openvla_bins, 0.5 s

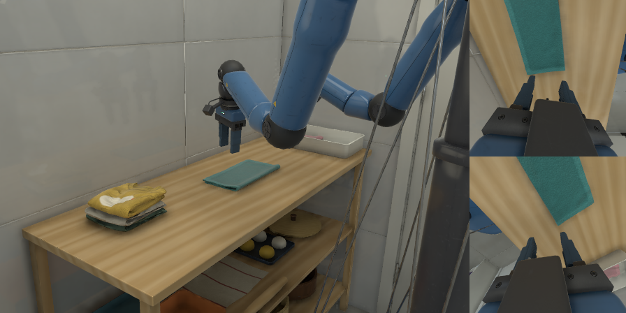R 175 -72 1485, -12 93 36, -56 -36 75, 50. L -17 -34 1353, -4 91 42, 56 36 -75, 50. Base. Camera 526, 2 -95 -31

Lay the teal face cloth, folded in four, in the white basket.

128 128 127 129 128 128 136 128 128 128 128 128 128 137 116 157 114
